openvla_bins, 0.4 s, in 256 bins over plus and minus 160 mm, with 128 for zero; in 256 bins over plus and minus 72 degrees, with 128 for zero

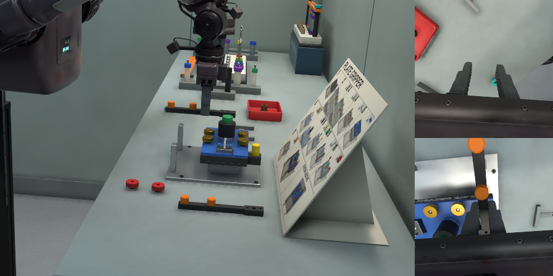R -5 -69 1502, -7 95 32, 6 -31 95, 13. L 13 -219 1748, -6 95 32, -83 13 -55, 36. Base. Camera 525, 6 -95 -32

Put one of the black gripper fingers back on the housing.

128 129 127 128 128 128 0 128 128 128 128 128 128 84 128 128 128
